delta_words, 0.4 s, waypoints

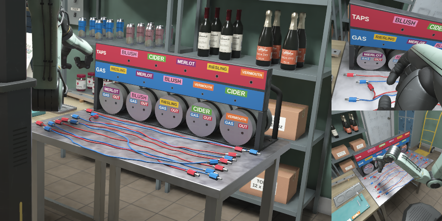R -321 335 1792, -18 94 29, 85 0 52, 12, tips 22 34 129, 23 79 130, 8 52 90, -13 48 79. Base. Camera 558, 2 25 97, 100 -7 0

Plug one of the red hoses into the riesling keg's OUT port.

R left 5 down 93 away 131 tipaway 6 cw 26 tipleft 2 close 1t500499500i500500500m500500500r500500500 B500500500
